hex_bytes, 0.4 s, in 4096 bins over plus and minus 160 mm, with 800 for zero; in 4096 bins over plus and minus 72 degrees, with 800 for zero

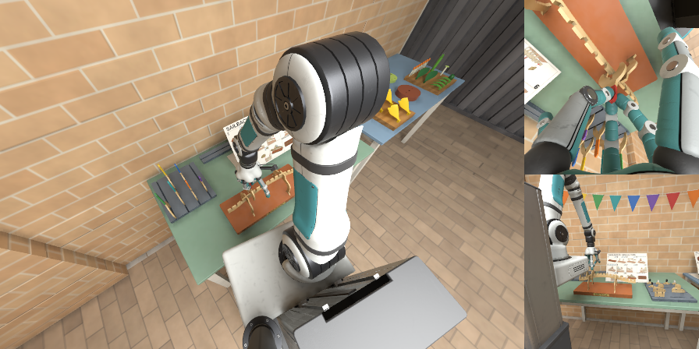R -52 696 422, -1 100 1, -80 0 -60, 3, tips 0 -8 147, 89 -29 145, 7 9 147, -6 8 147, -100 -32 140. Base. Camera 913, 0 83 56, 100 0 0

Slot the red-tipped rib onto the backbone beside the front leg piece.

7FC800883800800800FFF80080080080080080080C80680880A7F17F3800800800800800800
